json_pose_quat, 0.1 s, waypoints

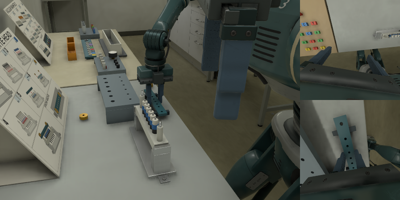R 371 -216 24, 0 0 -100, -94 -34 0, 28. L 273 351 341, 0 0 -100, 0 -100 0, 110. Base. Camera 325 633 458, 7 -89 -46, -100 -7 0
{"right": {"position": [0.371, -0.216, 0.024], "rotation": [0.001, -0.818, 0.575, -0.001], "gripper": 0.028}, "left": {"position": [0.273, 0.351, 0.341], "rotation": [0.000, 1.000, 0.001, 0.001], "gripper": 0.110}, "base": [0.000, 0.000, 0.000]}

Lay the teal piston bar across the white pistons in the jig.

{"right": {"position": [0.370, -0.212, 0.049], "rotation": [0.000, -0.820, 0.573, -0.001], "gripper": 0.000}}
